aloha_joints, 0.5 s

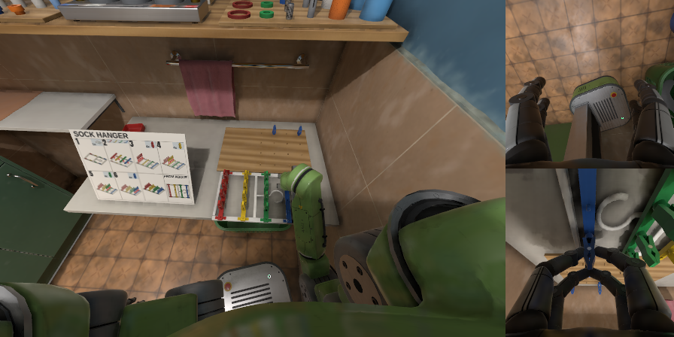R joints -1 -23 26 132 122 133 51, 425 -231 877, 50 -15 -85, 24 97 -3, 10, tips 18 -12 147, 18 14 146, -18 5 144, -18 -7 144. L joints 90 -41 43 96 42 -122 107, 83 440 684, 0 0 -100, 91 -42 0, 126, tips 18 74 147, 18 -74 147, -18 -74 147, -18 74 147. Torso joints 635. Base. Head -12 54. Camera 101 -14 1472, 57 -12 -81, -20 -98 0
[1.564, -0.707, 0.755, 1.668, 0.736, -2.125, 1.874, 1.00, 0.018, 0.074, 0.147, 0.018, -0.074, 0.147, -0.018, -0.074, 0.147, -0.018, 0.074, 0.147, -0.018, -0.394, 0.448, 2.309, 2.122, 2.319, 0.889, 0.08, 0.018, -0.012, 0.147, 0.018, 0.014, 0.146, -0.018, 0.005, 0.144, -0.018, -0.007, 0.144, 0.635, 0.000, 0.000, 0.000, -0.202, 0.949]

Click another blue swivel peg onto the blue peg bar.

[1.562, -0.708, 0.756, 1.669, 0.736, -2.126, 1.877, 1.00, 0.018, 0.074, 0.147, 0.018, -0.074, 0.147, -0.018, -0.074, 0.147, -0.018, 0.074, 0.147, -0.014, -0.389, 0.397, 2.311, 2.172, 2.252, 0.938, 0.00, 0.018, 0.006, 0.138, 0.017, -0.009, 0.135, -0.018, -0.011, 0.135, -0.018, 0.009, 0.135, 0.634, 0.000, 0.000, 0.000, -0.201, 0.949]
